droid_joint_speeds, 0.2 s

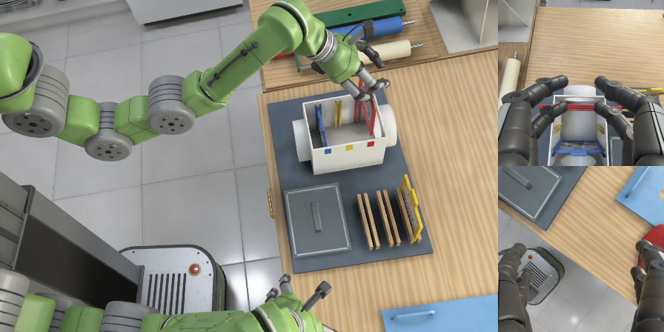R joints 7 9 80 39 131 158 163, 587 -181 158, 20 28 -94, 68 -73 -7, 126, tips 18 -74 147, 18 74 147, -18 74 147, -18 -74 147. L joints 5 32 67 32 35 -111 127, 745 259 270, 64 7 -76, 12 -99 0, 31, tips 18 23 147, 18 -23 147, -18 -24 146, -18 24 147. Torso joints 665. Base. Camera 622 -341 1064, -14 46 -88, 99 1 -16

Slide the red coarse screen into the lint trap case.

[0.00, 0.00, 0.00, 0.00, 0.00, 0.00, 0.00, 0.00, 0.000, 0.000, 0.000, 0.000, 0.000, 0.000, 0.000, 0.000, 0.000, 0.000, 0.000, 0.000, 0.03, 0.01, 0.00, -0.01, 0.02, 0.00, -0.02, 0.76, 0.000, 0.000, 0.000, 0.000, 0.000, 0.000, 0.000, 0.005, 0.001, 0.000, 0.000, 0.000, 0.000, 0.000, 0.000, 0.00]
